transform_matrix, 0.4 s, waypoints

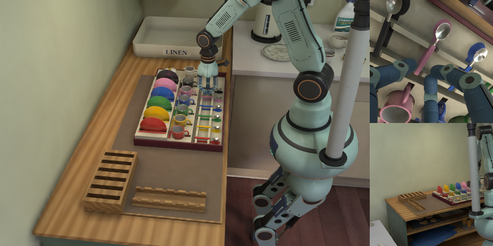R 370 -162 73, -3 1 -100, -2 100 1, 14, tips 0 -30 146, 7 3 147, -7 3 146. Base. Camera 315 1126 940, 9 -77 -63, -99 -12 0
matrix: -0.999 -0.019 -0.028 0.370 -0.020 1.000 0.006 -0.162 0.027 0.006 -1.000 0.073; gripper: 0.014; thumb: 0.000 -0.030 0.146; index: 0.007 0.003 0.147; middle: -0.007 0.003 0.146
base: 0.000 0.000 0.000

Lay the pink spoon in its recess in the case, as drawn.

matrix: -0.999 -0.020 -0.029 0.367 -0.020 1.000 0.006 -0.161 0.029 0.007 -1.000 0.086; gripper: 0.055; thumb: 0.000 -0.038 0.147; index: 0.033 0.019 0.147; middle: -0.033 0.019 0.147
